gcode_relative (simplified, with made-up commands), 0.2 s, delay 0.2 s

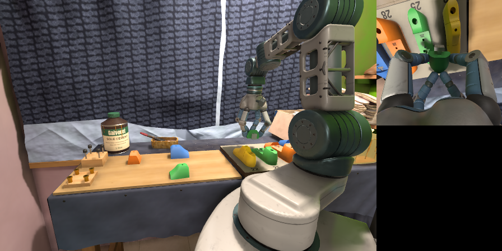R 200 -402 115, 0 1 -100, 96 -27 -1, 37, tips 0 -41 157, 41 0 157, 0 15 148, -16 0 149. Base. Camera 55 339 324, 51 -82 -25, -85 -53 1

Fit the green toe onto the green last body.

G91 G1 X-3.2 Y-10.4 Z-15.5 A0.3 B0.3 C3.7 S22.5
